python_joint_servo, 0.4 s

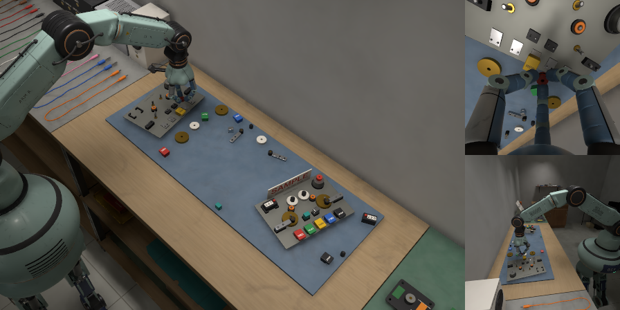R joints 94 56 66 6 58 -14, -57 -645 938, -1 -1 -100, 12 -99 1, 13, tips 0 -14 146, 13 7 146, -12 8 146. Torso joints 310. Base. Camera -1004 109 2085, 43 -47 -77, -72 -70 2
arm.servo_j([1.642, 0.979, 1.149, 0.099, 1.015, -0.247])
arm.gripper.move(0.013)
arm.move_thumb(0.000, -0.014, 0.146)
arm.move_index(0.013, 0.007, 0.146)
arm.move_middle(-0.012, 0.008, 0.146)
torso.move(0.310)
base.move(0.000, 0.000, 0.000)

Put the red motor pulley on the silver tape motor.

arm.servo_j([1.488, 1.116, 0.841, 0.100, 1.175, -0.174])
arm.gripper.move(0.000)
arm.move_thumb(0.000, -0.008, 0.143)
arm.move_index(0.003, 0.001, 0.141)
arm.move_middle(-0.003, 0.002, 0.141)
